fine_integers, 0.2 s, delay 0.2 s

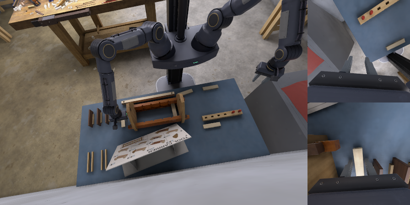R 452 -508 14, 0 0 -100, 0 -100 0, 38. L 421 358 192, 0 0 -100, -58 -82 0, 38. Base. Camera 794 -241 947, -43 -3 -90, 15 98 -10
45163,-50816,1409,-31381,-26,-40,3782,42129,35770,19166,29933,-9490,-59,3782,0,0,0

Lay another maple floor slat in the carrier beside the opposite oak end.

45163,-50803,1422,-31381,-25,-39,271,42132,35771,19164,29918,-9486,-55,3782,-1,1,1
